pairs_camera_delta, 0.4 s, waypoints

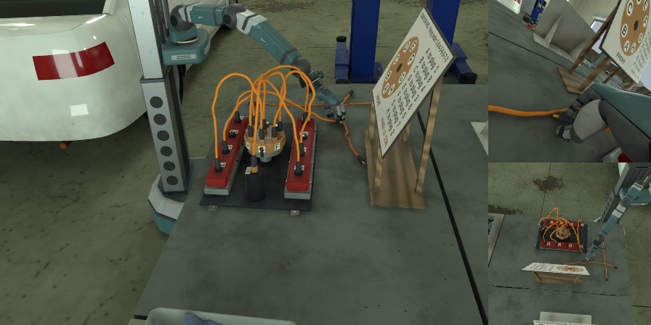R 348 -162 1648, 28 84 47, 60 23 -76, 14, tips 16 27 125, 15 68 125, 7 43 74. Base. Camera 1660, -7 -83 -55

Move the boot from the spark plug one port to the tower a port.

position x=+0 y=+0 z=+0 rotation rx=-0.1 ry=+0.0 rz=-0.1 grip=-14 thumb thumb_x=+1 thumb_y=+19 thumb_z=-6 index index_x=+2 index_y=-19 index_z=-5 middle middle_x=+0 middle_y=+0 middle_z=-2
